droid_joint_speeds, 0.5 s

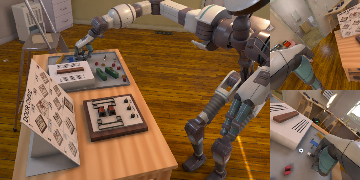R joints 120 103 -97 99 73 -44 27, 562 -783 17, 0 0 -100, 92 -39 0, 0, tips 24 46 134, 28 70 136, 8 55 92. L joints 128 70 -65 129 75 -94 61, 617 291 294, 0 0 -100, -100 -9 0, 119, tips 22 14 152, 30 -130 154, 6 -130 154. Torso joints 318. Base. Camera 1180 470 732, -54 -62 -57, -78 63 5

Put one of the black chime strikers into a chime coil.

[0.10, 0.01, 0.10, 0.07, 0.01, -0.20, 0.00, 1.00, 0.002, 0.010, -0.004, 0.002, -0.011, -0.005, 0.000, 0.000, -0.012, 0.00, 0.00, 0.00, 0.00, 0.00, 0.00, 0.00, 0.00, 0.000, 0.000, 0.000, 0.000, 0.000, 0.000, 0.000, 0.000, 0.000, -0.003, 0.000, 0.000, 0.000]
